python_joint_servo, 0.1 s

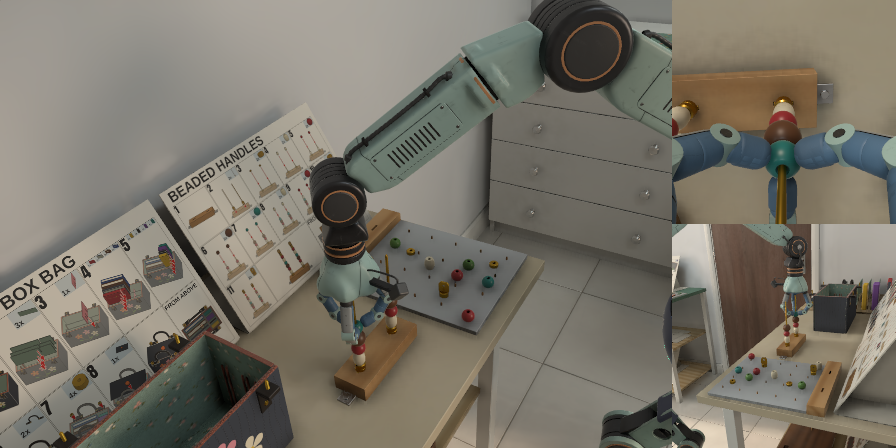R joints -24 41 77 -4 56 -17, 530 242 918, -1 -1 -100, 73 68 -1, 17, tips 0 -17 133, 14 7 133, -14 7 132. Torso joints 270. Base. Camera 232 906 1610, 35 -75 -56, -93 -36 -10
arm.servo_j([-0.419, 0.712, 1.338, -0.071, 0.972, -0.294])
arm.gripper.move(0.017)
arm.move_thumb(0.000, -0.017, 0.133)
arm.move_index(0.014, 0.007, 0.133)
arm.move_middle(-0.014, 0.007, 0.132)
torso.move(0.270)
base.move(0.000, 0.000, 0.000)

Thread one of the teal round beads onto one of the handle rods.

arm.gripper.move(0.019)
arm.move_thumb(0.000, -0.019, 0.133)
arm.move_index(0.016, 0.009, 0.133)
arm.move_middle(-0.016, 0.008, 0.132)
